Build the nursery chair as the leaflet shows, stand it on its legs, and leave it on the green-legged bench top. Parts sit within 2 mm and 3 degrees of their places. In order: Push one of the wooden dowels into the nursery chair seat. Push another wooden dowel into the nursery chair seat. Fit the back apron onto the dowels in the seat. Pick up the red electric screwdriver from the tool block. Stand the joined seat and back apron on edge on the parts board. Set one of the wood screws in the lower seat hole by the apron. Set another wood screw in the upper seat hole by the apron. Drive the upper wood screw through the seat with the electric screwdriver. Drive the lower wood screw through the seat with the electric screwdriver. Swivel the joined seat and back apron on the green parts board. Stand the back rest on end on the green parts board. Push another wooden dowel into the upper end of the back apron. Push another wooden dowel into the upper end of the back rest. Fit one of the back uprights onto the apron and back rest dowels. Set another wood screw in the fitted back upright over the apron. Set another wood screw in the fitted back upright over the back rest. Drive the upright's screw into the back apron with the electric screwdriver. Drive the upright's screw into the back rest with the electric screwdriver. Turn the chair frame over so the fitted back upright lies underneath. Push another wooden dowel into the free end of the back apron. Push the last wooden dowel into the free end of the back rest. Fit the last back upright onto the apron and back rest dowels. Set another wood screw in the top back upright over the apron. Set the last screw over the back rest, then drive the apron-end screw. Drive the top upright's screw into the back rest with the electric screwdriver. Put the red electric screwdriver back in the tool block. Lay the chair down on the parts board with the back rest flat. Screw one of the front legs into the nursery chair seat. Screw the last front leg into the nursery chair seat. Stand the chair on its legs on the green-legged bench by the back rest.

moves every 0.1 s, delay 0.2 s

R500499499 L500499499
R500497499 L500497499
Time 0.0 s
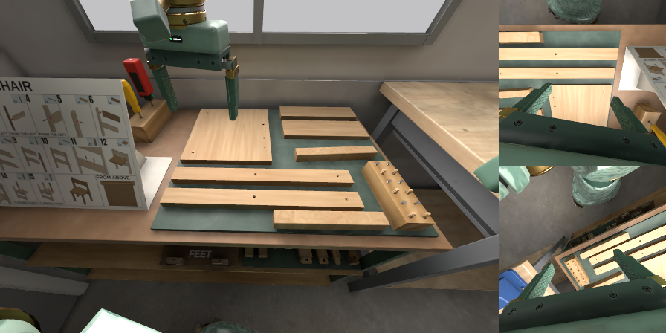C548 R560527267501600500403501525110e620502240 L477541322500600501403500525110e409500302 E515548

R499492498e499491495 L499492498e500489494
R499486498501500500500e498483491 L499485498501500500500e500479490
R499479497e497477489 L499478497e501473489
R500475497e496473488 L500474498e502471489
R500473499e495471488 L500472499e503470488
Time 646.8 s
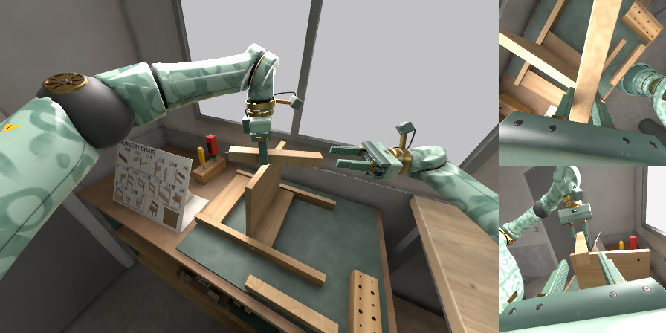C536 R554561344401500512512500599056e620569266 L510565349512599498490499400032e447518305 E503536

hold
hold
R491504498499499501500
R483509498498499502500
R478509499
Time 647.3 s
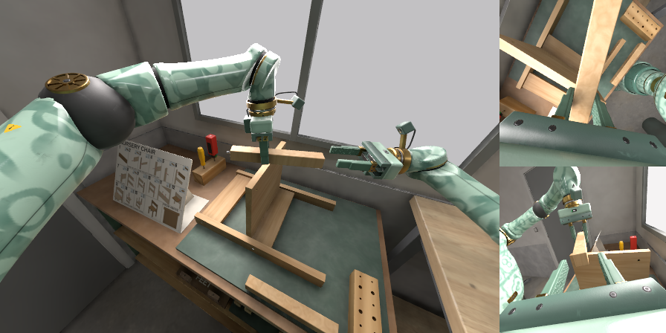C536 R554561344401500512512500599056e621569266 L510565349512599498488500401032e447518305 E503536

R478505500
R478501500
R478500501
R478499502
R479499502
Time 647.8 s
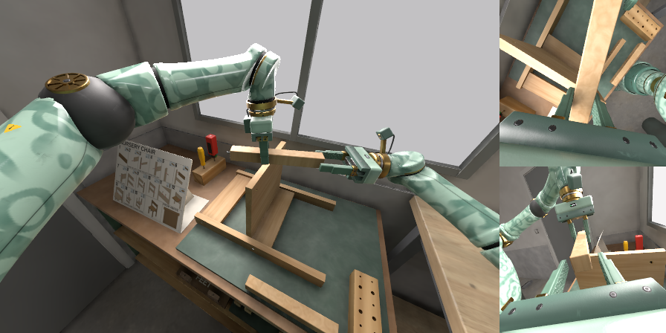C536 R543565344401499511511502599056e617573268 L510565349512599498488500401032e447518305 E503536

R487499501500500500500
hold
hold
R500499499500500500460
R499499499500500500460
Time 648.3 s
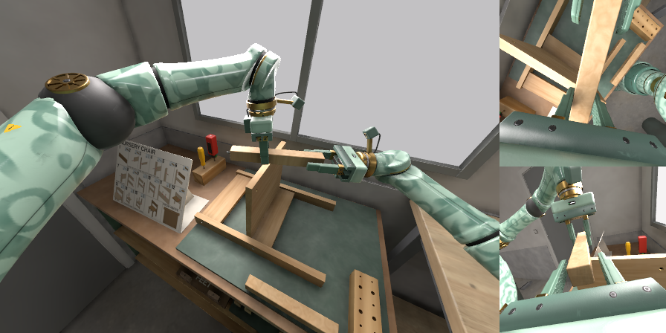C536 R536564345401498511511502599056e615574271 L510565349512599498488500401032e448518305 E503536

R499499499500500500460
R500500500500500500490
R500500500500500500490
R500499500500500500490
hold
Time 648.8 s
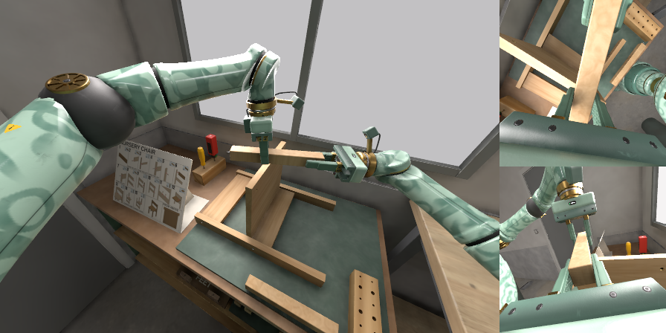C536 R536564345401498511511502599032e614574271 L510565349512599498489500401032e447518305 E503536

hold
L500499499500501500520
hold
hold
hold
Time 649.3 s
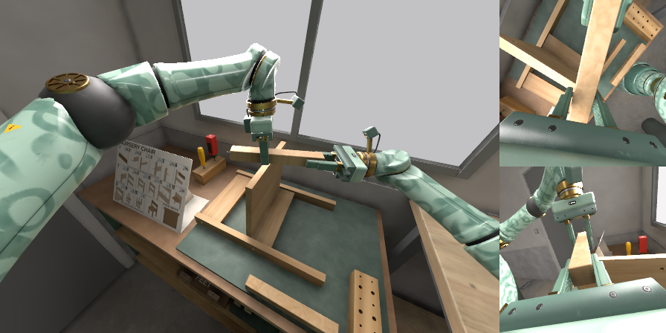C536 R536565345401499511511502599032e614574271 L510565349512599498489500401051e448518305 E503536

L499491499
R500499499 L497477500
L496467500500498500492
L495467500499494501500
L496479500499487502500
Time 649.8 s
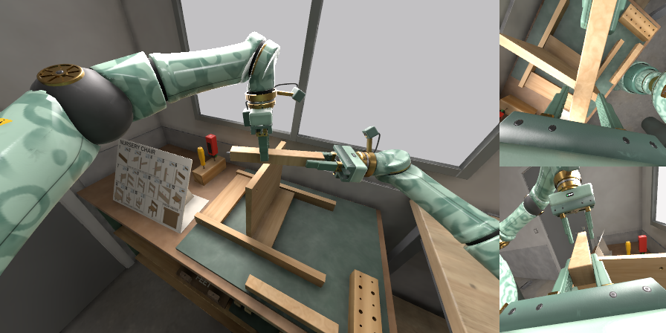C536 R536565345401499511511502599032e615574271 L509559350513599498489500401052e448516304 E503536

L497497501499479502500
L499511501499474503500
L499515501499472503500
R508498502501501501500 L499516500499471503500
R523498508501503500500 L499515500499471503500
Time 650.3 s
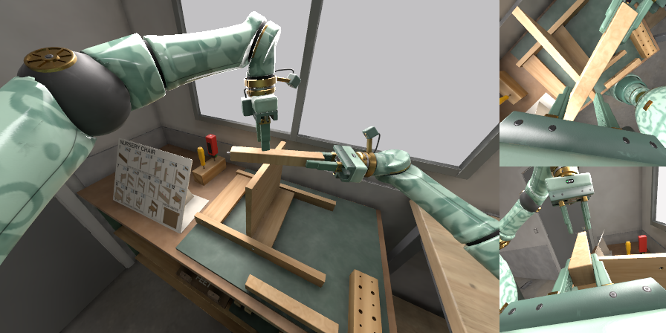C536 R536565345401499511511502599032e615574271 L508555350509600500521498402044e450512302 E503536

R538499513501505500500 L499515500499471504500
R548497517502508501500 L499516500498471504500
R552497518503509502500e508491496 L499516500498471503500
R553497519503509502500 L498515500499472503500
R551500518503508501500 L499513499499476503500
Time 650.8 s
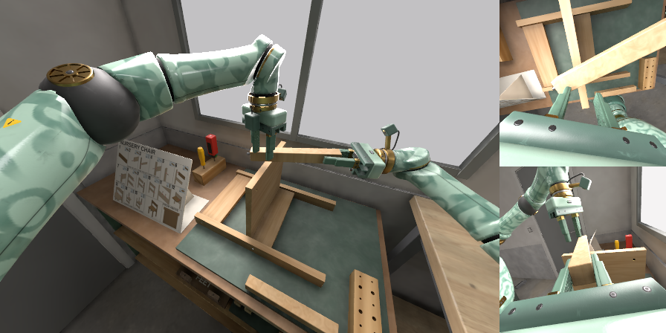C536 R552565351402501518518500598032e617571270 L508563351504600500568498426044e451516304 E503536

R550501519503508500500 L500510499499481502500
R547510518502508500500 L500506500499487501500
R539524515502509499500 L499502500500494501500
R526539511503509499500 L499501499500498501500
R513549506503508499500
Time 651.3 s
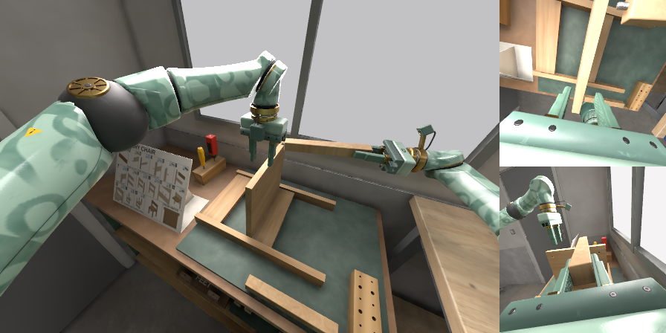C536 R579568361405500532532496595032e618567272 L507569351501600499589499454044e452519305 E503536

R503549503502507499500
R500542502501506499500
R499530500501504500500
R499516500
R500506499
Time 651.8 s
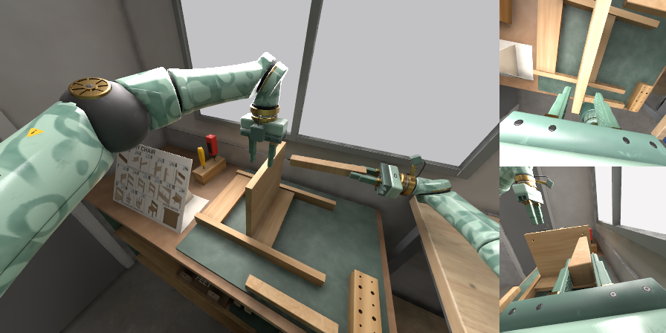C536 R584591364410501544544491589032e614574271 L507569351500600499589500455044e453519304 E503536

hold
hold
L500499499
R499498500
hold
hold
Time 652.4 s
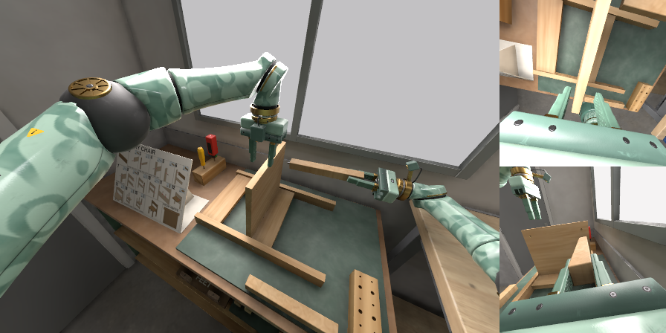C536 R584594364411501545544491589032e612576272 L507569351500600499589500455044e453519304 E503536

hold
hold
R499498498
hold
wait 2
L501510502501500500500
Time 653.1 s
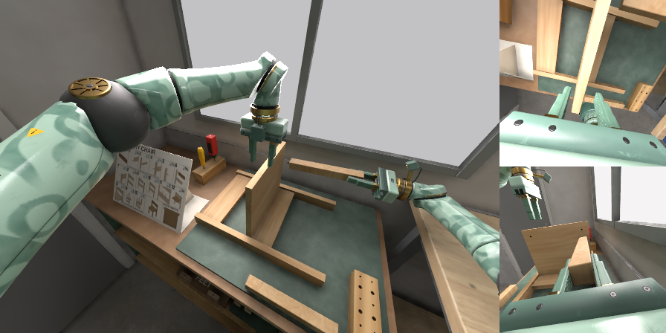C536 R584594364411501545544491589032e613576272 L507569351500600499589500455044e453519304 E503536

L502521504501501500500
L502527502
L501526501
L500525500501500499500
L499524499
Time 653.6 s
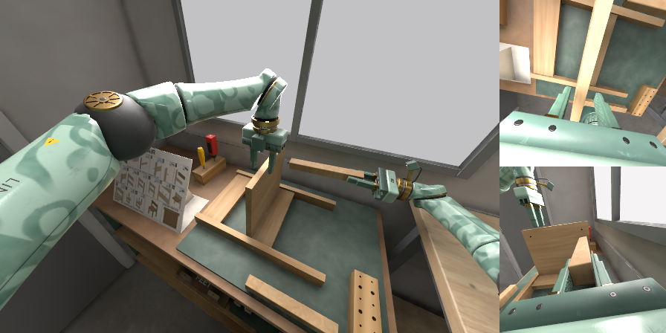C536 R584594364411501545544491589032e613576271 L508578352500600499589500454044e453523305 E503536

L499515499
hold
hold
L500499499500500500460
L500499499500500500460
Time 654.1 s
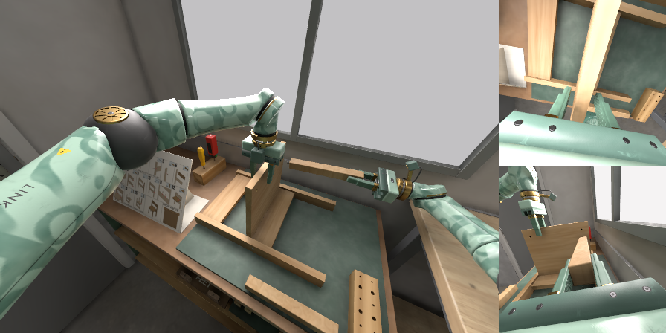C536 R584594364411501545544491589032e613576271 L508586352500600500589500454044e451529307 E503536

L500499499500500500468
hold
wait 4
R500498499e503497499
Re505492500
R500498499501500500500e506489501
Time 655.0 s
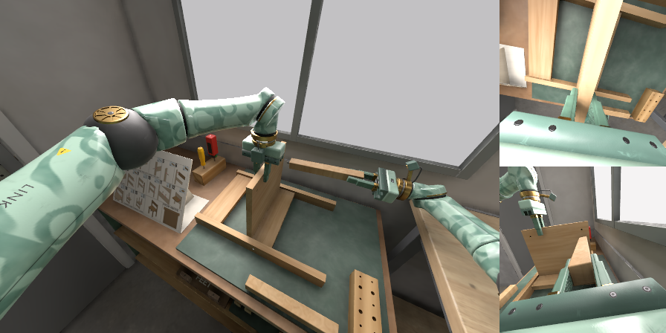C536 R584594364411501545544491589032e613576271 L508586352500600500589500454020e452529307 E503536

Re505488501
Re505488502
R501498500e503487503
Re502488504
Re501488503
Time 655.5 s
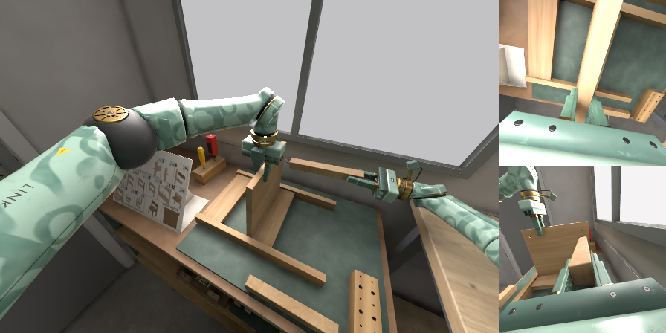C536 R584593363411501545544491589032e616571272 L508586352500600500589500454020e452529307 E503536

Re501488503
Re500487504
Re500488504
Re499488505
R499498499e498489505
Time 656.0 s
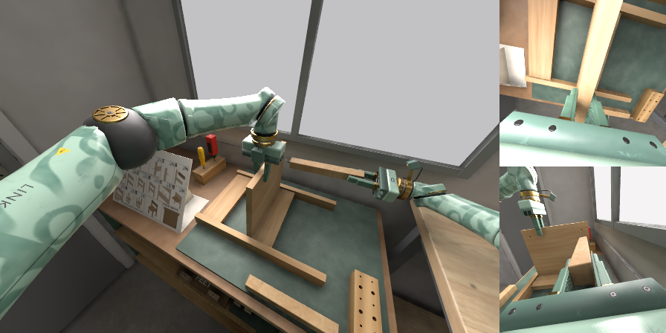C536 R584593363410501545544491589032e616564274 L508586352500600500589500454020e452529307 E503536

Re498493504
hold
R500499499
R500498499501501501500
hold
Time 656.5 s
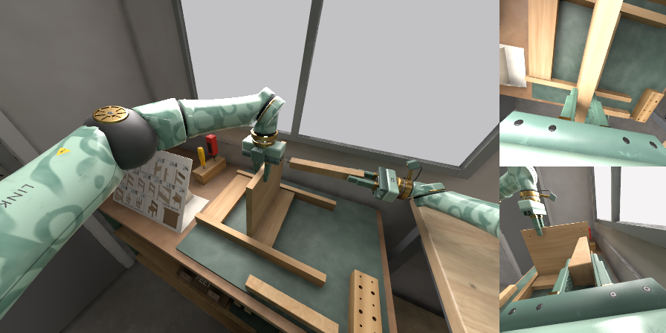C536 R584594363410501544544491589032e616560276 L508586352500600500589500454020e452529307 E503536

R500498499
R497493499502499503500
R494487499503499505500
R493486500503500506500
R493488500502500505500
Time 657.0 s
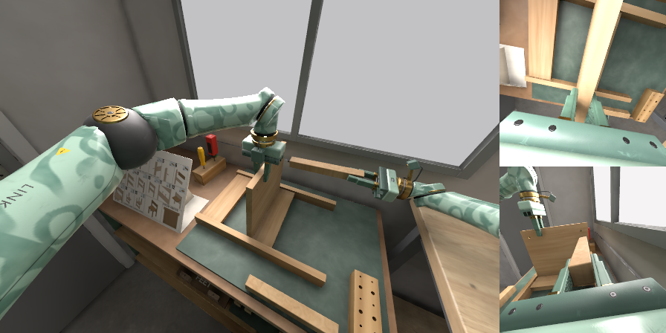C536 R584593364411499545545491589032e616560276 L508586352500600500589500454020e452529307 E503536

R493492501502500503500
R493496501
R496498501
hold
hold
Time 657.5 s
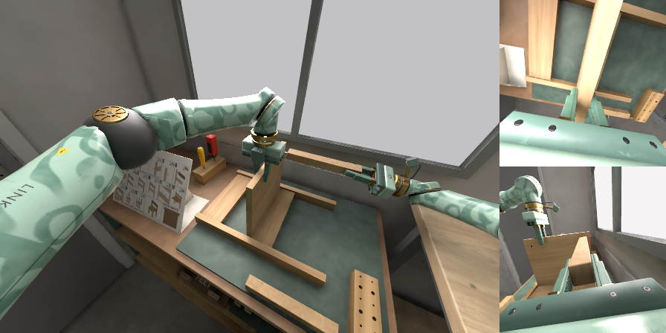C536 R580588364411493545545491589032e617560276 L508586352500600500589500454020e452529307 E503536

hold
R498499499
R496499499
R496499499
R496499500
R496499501
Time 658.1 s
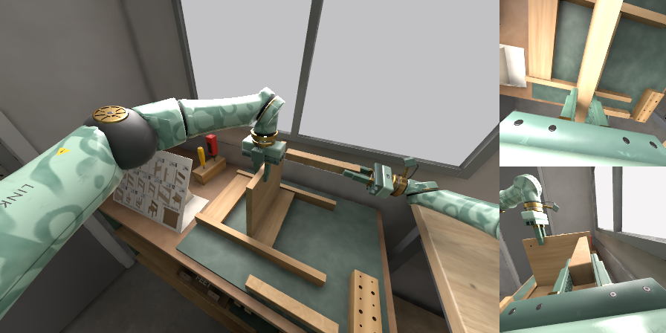C536 R579588365411493545545491589032e617560276 L508586352500600500589500454020e452529307 E503536

R495499502
hold
R495498501
R495498501
hold
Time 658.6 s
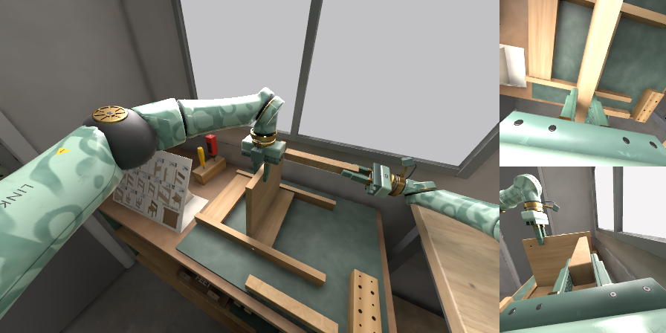C536 R578588365411492545545491589032e616560276 L508586352500600500589500455020e451529307 E503536

R495499501500500501500
R496499501
R497498500498500502500
R497498500493500504500
R497498501488500507500e500495501
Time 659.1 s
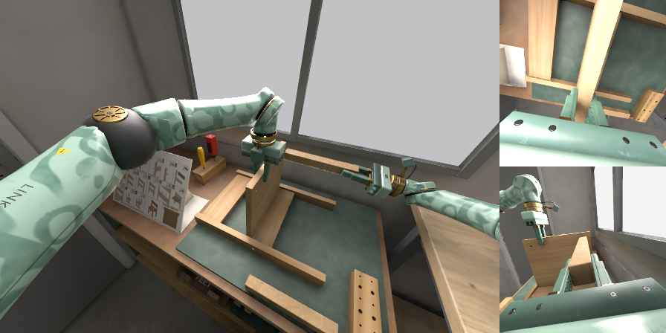C536 R578588365411492545545491589032e616560276 L508586352500600500589500454020e451529307 E503536

R497498501483500510500
R497498501480500511500
R497498501478500512500
R497498501478500513500
R497498501478500513500
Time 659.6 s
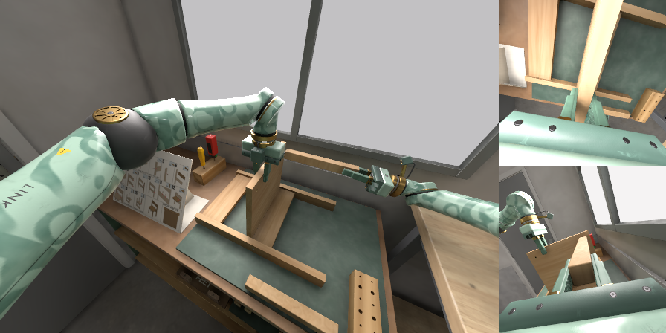C536 R578588365412493547545518587032e617558275 L508586352500600500589500454020e451529307 E503536

R497498501477500513500
R497498501477500512500
R497498502478501512500e502491501
R497498502478501512500
R498498502477501513500
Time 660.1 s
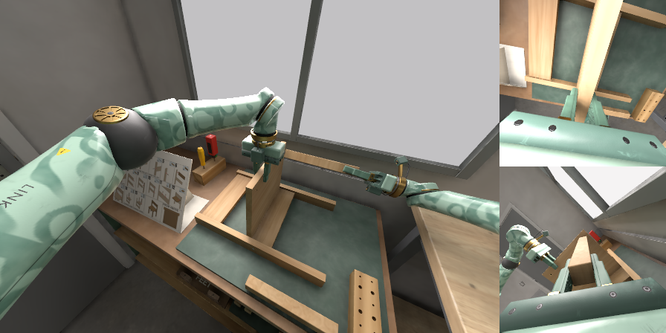C536 R578588365413495550537560571032e619556274 L508586352500600500589500454020e451529307 E503536

R497498502477501513500
R497498502477501513500
R497499502474501514500
R497499502470501516500
R497499502467501518500
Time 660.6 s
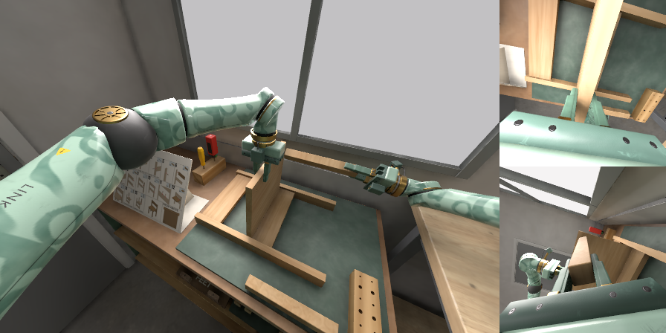C536 R578588365415498552521590539032e620552274 L508586352500600500589500454020e451529307 E503536

R498499503464501519500e501496500
R498499503463501520500
R497499502463501520500e500498500
R497499502463501519500e500499500
R497500502463501519500
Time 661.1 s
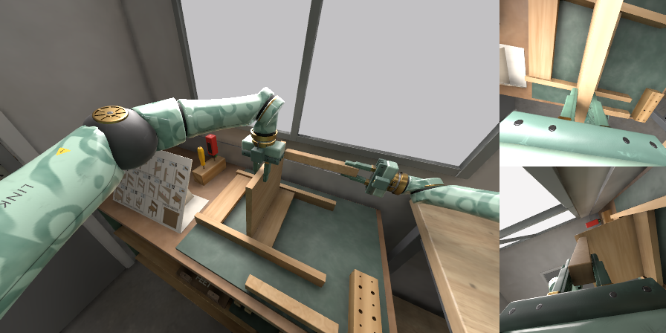C536 R579588365415503552492598480032e620549274 L508586352500600500589500454020e451529307 E503536

R497500502463501520500e498500502
R497500502462501520500
R497500502462501519500e496500505
R497500502462501519500
R496500501462501519500e496502505
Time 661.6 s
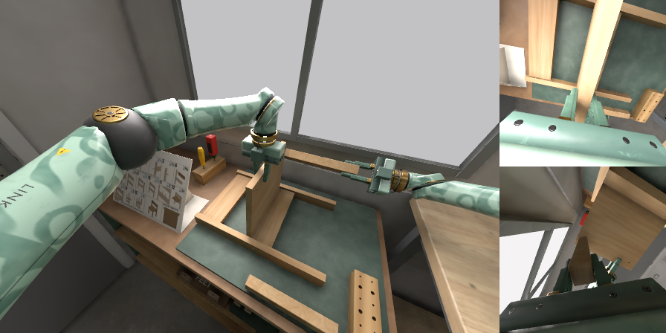C536 R579588365413508549464556426032e619548275 L508586352500600500589500454020e451529307 E503536

R496500501462501519500
R496500501463501519500
R497500501463500519500e492504507
R496500501462500519500
R496500500462500519500
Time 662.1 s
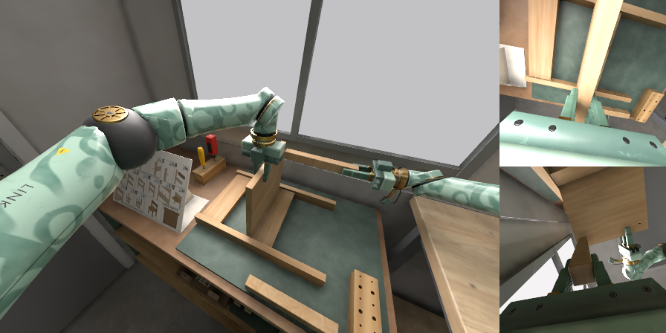C536 R579589365410510543456484412032e617549278 L508586352500600500589500455020e451529307 E503536

R496500500463500519500e493507506
R496500500463500519500e494510505
R496500500462500519500e494507505
R496499500462500519500e495507506
R496499500462499519500e494507504
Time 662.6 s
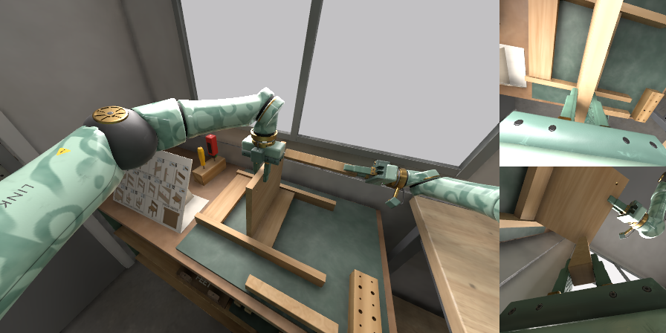C536 R579589365408506538472421445032e613553281 L508586352500600500589500455020e451529307 E503536

R496499500463499519500
R496500500466500518500
R496499500469500516500
R496499500474499514500
R497499500480499511500
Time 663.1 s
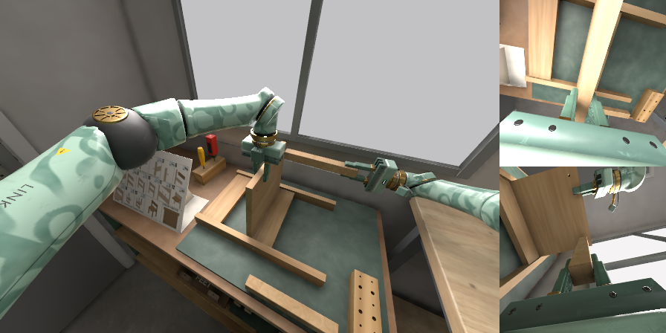C536 R578589365407500537503400507032e611556282 L508586352500600500589500455020e451529307 E503536

R497499499487500507500
R498499499493500504500
R501499498
R502499497
R502499497
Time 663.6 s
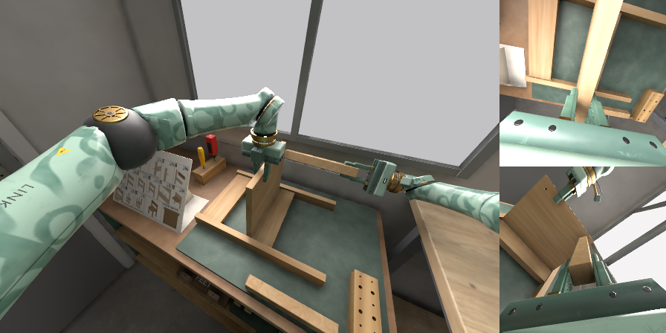C536 R578589365408497538518409537032e611556282 L508586352500600500589500454020e451529307 E503536

hold
hold
R501499498
R499499499500499500540
R499499499500499500540
R499499499500500500528
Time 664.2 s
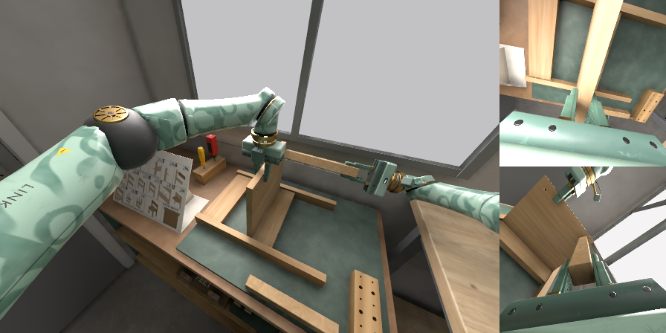C536 R579589365408497538519409538032e611556282 L508586352500600500589500454020e452529307 E503536

R500499499
hold
hold
R500501499
R499505500500504502500
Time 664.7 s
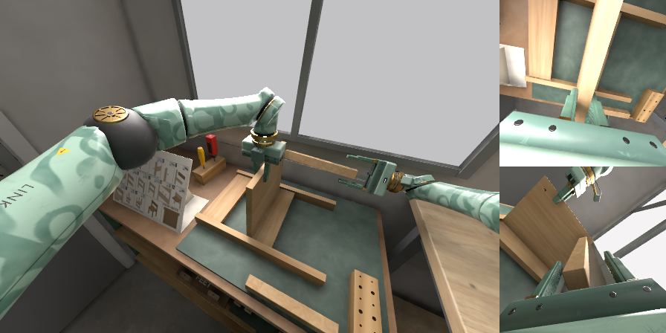C536 R578588365408497538519409538078e611556282 L508586352500600500589500455020e452529307 E503536

R499508501504508501500
R500506500522508491500
R500502499541505480500
R500500499550504474500
R500500499552504472500
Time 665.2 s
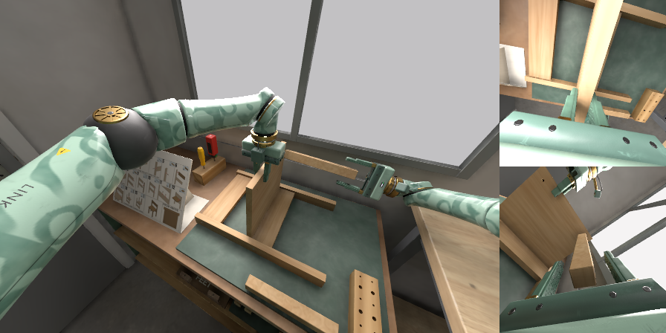C536 R578591365411495544518405525078e614557279 L508586352500600500589500455020e452529307 E503536

R500499499552504472500
R500499499552503472500
R500500499552503472500
R500499499552503473500
R500500498552504473500
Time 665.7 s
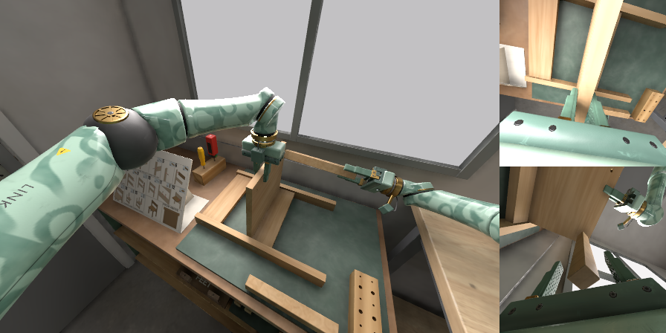C536 R578591365410496544473426438078e615560277 L508586352500600500589500455020e452529307 E503536

R500500499553504473500
R501500499553504472500
R500499499552503472500
R501499499552504472500
R500499499552504473500e501503497
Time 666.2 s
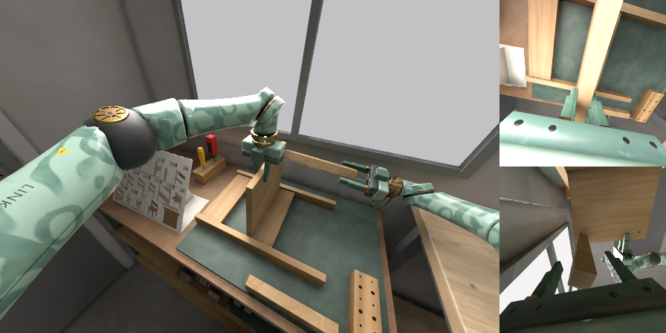C536 R578591365411496545456524414078e616564275 L508586352500600500589500454020e452529307 E503536

R500499499552504473500
R500499499552503472500
R500500499552503472500
R500500499552503473500
R500499499552504473500
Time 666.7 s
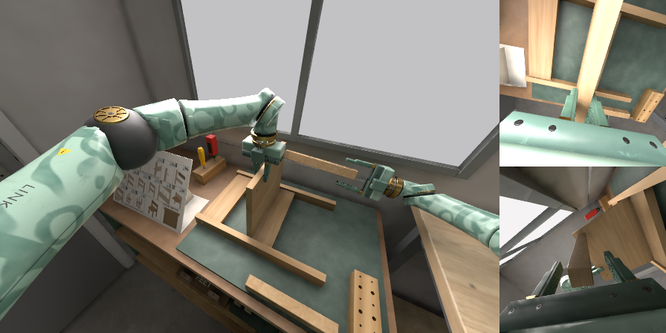C536 R578591365411496546485597479078e616566273 L508586352500600500589500454020e452529307 E503536

R500499499553504473500
R500499499553503473500
R500499499549503475460
R500499499531502484460
R500500499512501493460
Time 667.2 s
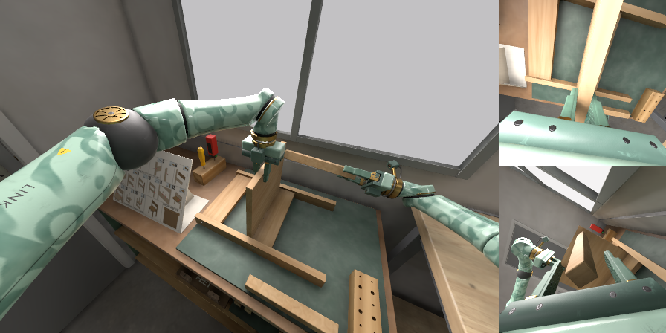C536 R578592365411495546531568566078e615571272 L508586352500600500589500454020e452529307 E503536

R500499499502500499461
hold
hold
R500498499e503496500
R500496499499500499500
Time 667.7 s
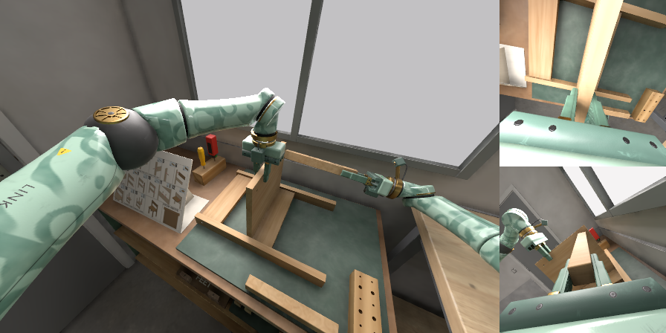C536 R578592365411495546540542582032e615572272 L508586352500600500589500454020e452529307 E503536

R500493499499500497500
R500492499498500497500
R500493499495500499500
R500495500478500509500
R500497500460500520500
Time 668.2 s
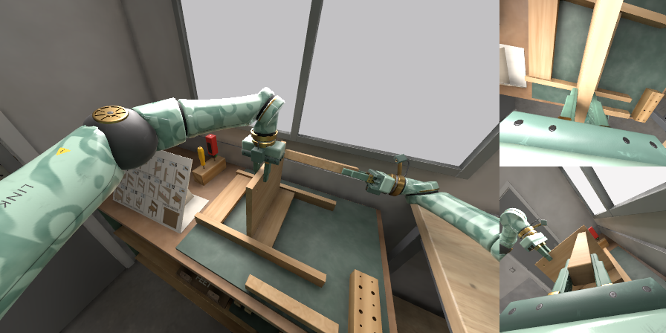C536 R578589365411499546541543581032e617568271 L508586352500600500589500455020e452529307 E503536

R500499500450500526500
R500499500448500527500
R500499500447500527500
R500499499447500527500
R500500499447500527500e501489503
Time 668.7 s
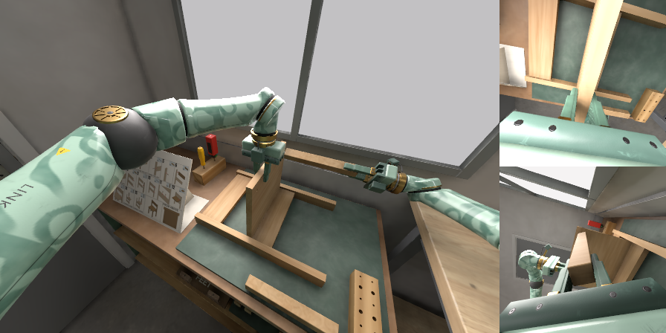C536 R578588365411501546517593533032e618565271 L508586352500600500589500455020e452529307 E503536

R500500500448500527500
R500499500448500526500
R500499499448500526500
R500500499447500527500
R500500500447499527500
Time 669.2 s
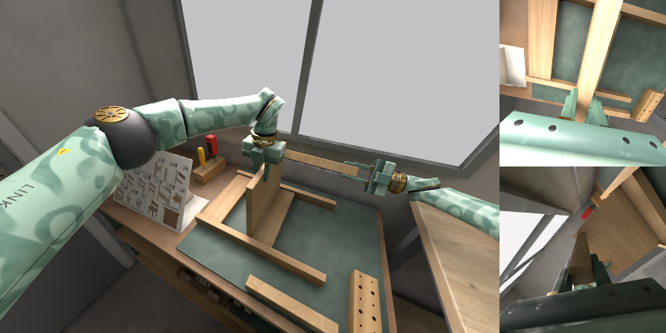C536 R578588365411501545472577443032e619561273 L508586352500600500589500455020e452529307 E503536

R500499500447499527500
R499499499447499527500
R499499499448499527500e498490505
R499499499448499527500
R499498499448499527500
